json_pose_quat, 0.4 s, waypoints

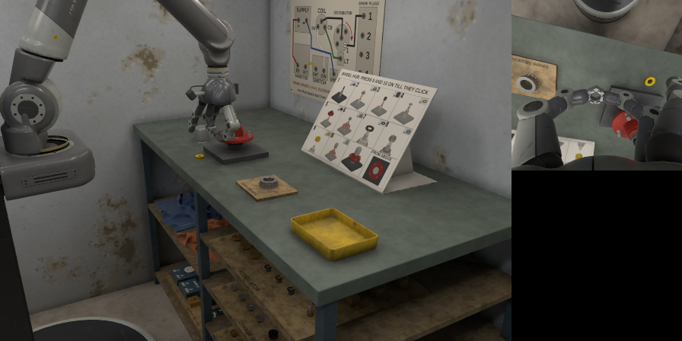R 537 4 108, 0 0 -100, -9 100 0, 21, tips 0 -25 157, 30 118 162, 0 19 159, -30 116 164. Base. Camera -48 -1168 484, 48 80 -35, 85 -52 -1
{"arm": {"position": [0.537, 0.004, 0.108], "rotation": [0.000, 0.043, -0.999, 0.000], "gripper": 0.021, "thumb": [0.000, -0.025, 0.157], "index": [0.030, 0.118, 0.162], "middle": [0.000, 0.019, 0.159], "ring": [-0.030, 0.116, 0.164]}, "base": [0.000, 0.000, 0.000]}

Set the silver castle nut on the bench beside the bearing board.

{"arm": {"position": [0.495, -0.043, 0.036], "rotation": [0.000, -0.019, -1.000, -0.002], "gripper": 0.006, "thumb": [0.000, -0.017, 0.154], "middle": [0.000, 0.007, 0.153], "ring": [-0.030, 0.117, 0.163]}}
